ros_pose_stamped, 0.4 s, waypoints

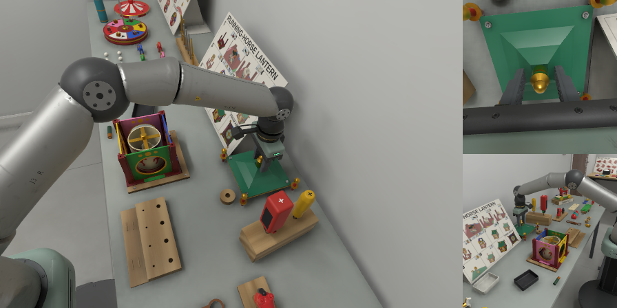R 191 -640 72, 0 0 -100, 100 0 0, 40. Base. Camera -187 -355 684, 55 -27 -79, -35 -93 8
pose: {position: {x: 0.1908, y: -0.6403, z: 0.0723}, orientation: {x: 0.708, y: 0.706, z: -0.001, w: 0.000}}
gripper: {position: 0.0405}
base: {forward: 0.0000, left: 0.0000, turn_left: 0.000}

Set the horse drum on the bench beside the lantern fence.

pose: {position: {x: 0.1950, y: -0.6318, z: 0.1452}, orientation: {x: 0.707, y: 0.707, z: -0.001, w: 0.000}}
